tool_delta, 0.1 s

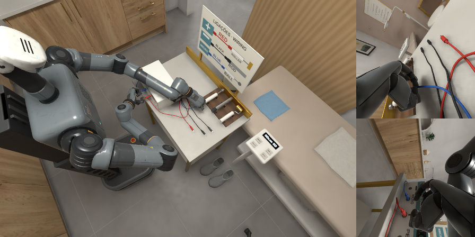R -223 943 564, 58 69 43, -42 -20 88, 10, tips 17 28 108, 26 65 109, 6 44 74, -13 41 66. L 141 998 526, 35 91 22, -74 13 66, 0, tips 18 -38 107, 24 -49 108, 6 -45 63, -14 -43 57. Base. Camera 1827, 0 92 40, 100 0 0

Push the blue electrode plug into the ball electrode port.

R499500501500500500499t500500500i500501500m500500500r500500500 L499500501500500500500t500507500i502488500m500502507r500500506 B500500500
